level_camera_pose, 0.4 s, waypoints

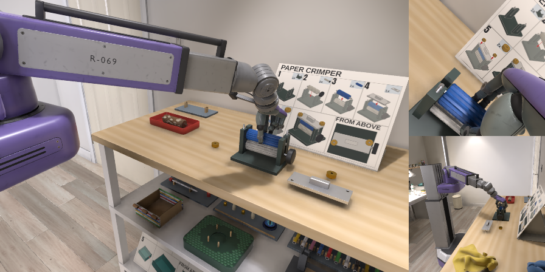R 195 341 765, 0 100 0, 54 0 84, 32, tips 17 22 122, 23 70 124, 6 69 123, -8 26 74, -16 30 60. Base. Camera 421, 0 41 91, 100 -1 0
R549585441500600500554500584032t500500500i500500500m500500500r500500500l500500500 B500500500

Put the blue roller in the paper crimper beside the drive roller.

R549582441500600500554500584041t500494500i500506500m500506500l500500501
